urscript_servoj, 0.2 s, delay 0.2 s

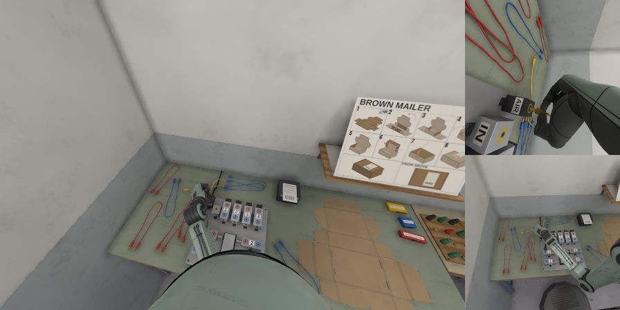R joints -32 -4 110 -26 -55 -33, 568 181 100, 58 -48 -66, 61 79 -4, 0, tips 22 41 129, 25 66 131, 8 53 77, -13 51 69. Torso joints 771. Base. Head 7 46. Camera 110 10 893, 69 8 -72, 11 -99 0
servoj([-0.5667, -0.0766, 1.9190, -0.4588, -0.9592, -0.5740])
rq_move(255)
set_thumb([0.022, 0.041, 0.129])
set_index([0.025, 0.066, 0.131])
set_middle([0.008, 0.053, 0.077])
set_ring([-0.013, 0.051, 0.069])
set_torso([0.771])
set_base([0.000, 0.000, 0.0000])
set_head([0.1152, 0.8013])

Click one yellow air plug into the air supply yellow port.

servoj([-0.5650, -0.0773, 1.9054, -0.4612, -0.9443, -0.5680])
rq_move(254)
set_thumb([0.023, 0.045, 0.127])
set_index([0.025, 0.062, 0.128])
